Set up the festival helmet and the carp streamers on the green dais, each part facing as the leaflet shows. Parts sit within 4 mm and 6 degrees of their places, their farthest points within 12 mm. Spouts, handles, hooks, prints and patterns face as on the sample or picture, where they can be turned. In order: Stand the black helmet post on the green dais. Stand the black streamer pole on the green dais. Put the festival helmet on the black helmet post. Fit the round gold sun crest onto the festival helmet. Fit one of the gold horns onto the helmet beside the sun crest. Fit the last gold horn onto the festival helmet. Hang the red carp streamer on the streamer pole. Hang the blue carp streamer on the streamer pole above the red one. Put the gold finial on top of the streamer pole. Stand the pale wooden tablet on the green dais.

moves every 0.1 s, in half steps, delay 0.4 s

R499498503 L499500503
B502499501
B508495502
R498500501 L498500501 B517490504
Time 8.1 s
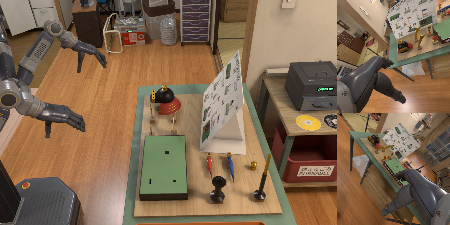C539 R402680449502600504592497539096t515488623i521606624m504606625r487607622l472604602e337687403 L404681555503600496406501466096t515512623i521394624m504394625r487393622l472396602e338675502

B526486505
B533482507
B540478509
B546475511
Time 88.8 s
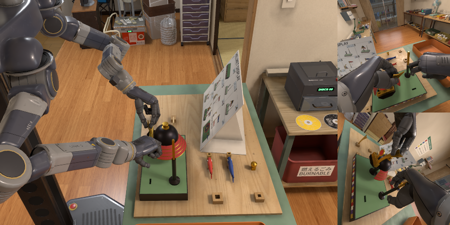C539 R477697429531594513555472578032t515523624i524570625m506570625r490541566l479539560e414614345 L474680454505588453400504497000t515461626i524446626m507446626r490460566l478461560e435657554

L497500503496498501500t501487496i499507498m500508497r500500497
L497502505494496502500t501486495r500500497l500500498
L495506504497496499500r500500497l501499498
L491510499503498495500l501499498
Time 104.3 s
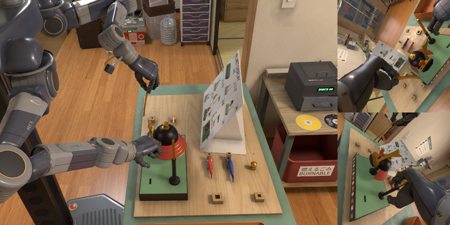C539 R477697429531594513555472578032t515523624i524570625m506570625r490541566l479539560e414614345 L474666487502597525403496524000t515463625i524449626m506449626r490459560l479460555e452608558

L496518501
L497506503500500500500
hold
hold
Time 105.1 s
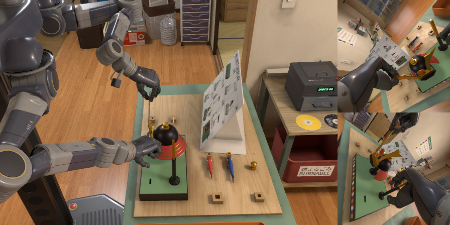C539 R477697429531594513555472578032t515523624i524570625m506570625r490541566l479539560e414614345 L475671482502597522400501504000t515463625i524449626m506449626r490459560l479460555e455612550

L499504503
L499500503499498498500
hold
hold
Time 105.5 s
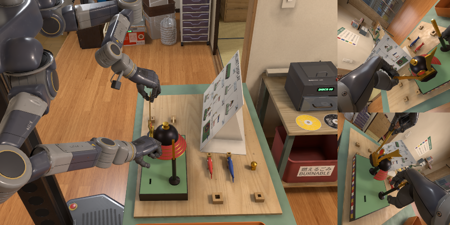C539 R477697428531594513555472578032t515523624i524570625m506570625r490541566l479539560e414614345 L475673482506597523400506501000t515463625i524449626m506449626r490459560l479460555e456613548

hold
L496500501501500497500
hold
hold
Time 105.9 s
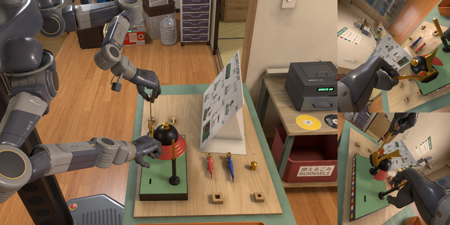C539 R477697429531594513555472578032t515523624i524570625m506570625r490541566l479539560e414614345 L476673483507597523400507500000t515463625i524449626m506449626r490459560l479460555e456614548

hold
L497502503
L497506503
L497508503
L499508503
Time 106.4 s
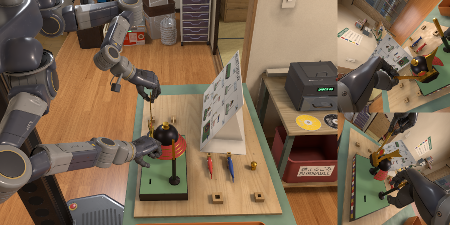C539 R477697429531594513555472578032t515523624i524570625m506570625r490541566l479539560e414614345 L475673482508597524400508500000t515463625i524449626m506449626r490459560l479460555e456614547

hold
hold
L496500501
hold
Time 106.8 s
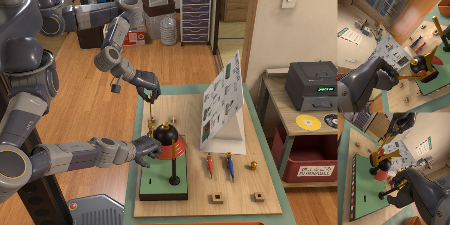C539 R477697429531594513555472578032t515523624i524570625m506570625r490541566l479539560e414614345 L475675483507597524400508500000t515463625i524449626m506449626r490459560l479460555e456614548

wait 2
L498504501t501488496i499505498m499506497r499499499l500500499
L498510501t501485495i499507497m499507496r499499498l500499498
L496514501499502498500r500499497
L492514503499502496500i498506498l500499498
L491514503498500494500r500499498l500499498
L489514504496500495500
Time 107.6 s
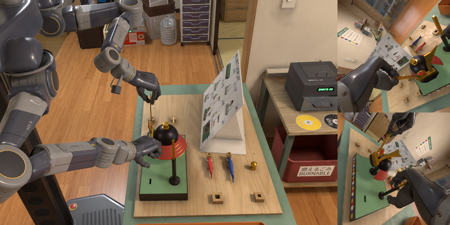C539 R477697429531594513555472578032t515523624i524570625m506570625r490541566l479539560e414614345 L476676483508597524400508500000t514463625i524450626m506449626r490459560l478460554e456615547

L489514504496500493500
L491512505
L495508504499500496500e501498502
hold
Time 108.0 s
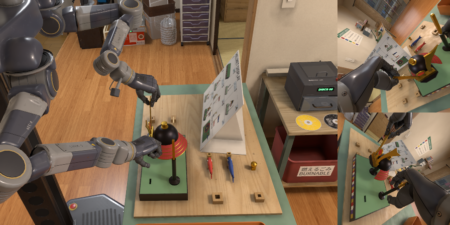C539 R477697429531594513555472578032t515523624i524570625m506570625r490541566l479539560e414614345 L475679483511597523401511500000t514462624i524450626m506449625r490458557l478458552e456617548

hold
L501498497501498504500
L505494496503498508500
L507492496505498509500
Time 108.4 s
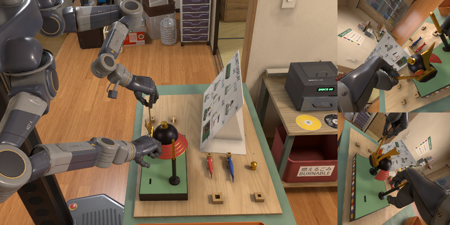C539 R477697429531594513555472578032t515523624i524570625m506570625r490541566l479539560e414614345 L474680484514597521401514500000t514462624i524450626m506449625r490457557l478458551e456618548

L504492494504496507500t502489497i499505499m500505498
L501494497501498504500t501496499i500502499m500502499
L498498501501500502500t500501500i500499500m500499500
Lt500502500i501495501m500498500
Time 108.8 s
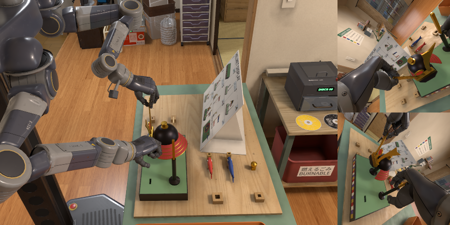C539 R477697429531594513555472578032t515523624i524570625m506570625r490541566l479539560e414614345 L474680483510597523401511499000t514463624i524450626m506449625r490457557l478458551e456617547

Lt500502500i501493502m500496500
Lt500503500m500495500
Lt501508499i500485500m500490500r500501502l501502502
Lt501505500i499492499r500502507l500501503
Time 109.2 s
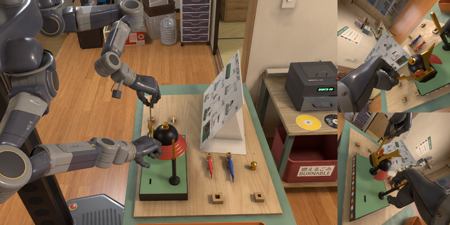C539 R477697429531594513555472578032t515523624i524570625m506570625r490541566l479539560e414614345 L475679482507597524400508498000t514465625i524451625m506448626r490457557l478458551e456617546

Lt501502500i499492499r500502506l501502505
Li500497499l500501503
Lr500500502
Lr500500502l500500502
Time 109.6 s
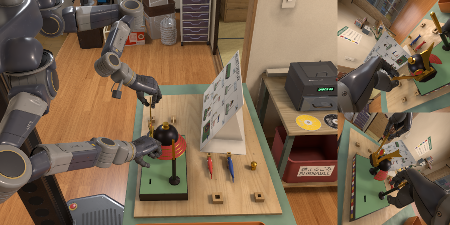C539 R477697429531594513555472578032t515523624i524570625m506570625r490541566l479539560e414614345 L475679482507597524400508498014t514470625i525442627m506440625r490458558l478459552e456617546

Lr500500502
Lr500500502
Ll500500502
Lr500500501
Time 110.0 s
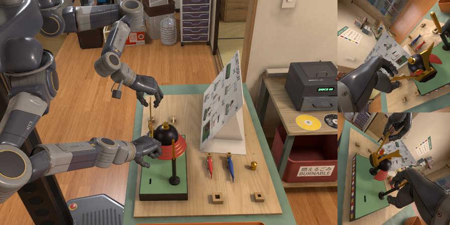C539 R477697429531594513555472578032t515523624i524570625m506570625r490541566l479539560e414614345 L475679482507597524400508498019t515470625i524437625m506437626r490460564l478460557e456617546

hold
Ll501501501
hold
Re496508501
hold
Re491508499
hold
R499492492502506499500 L497488503
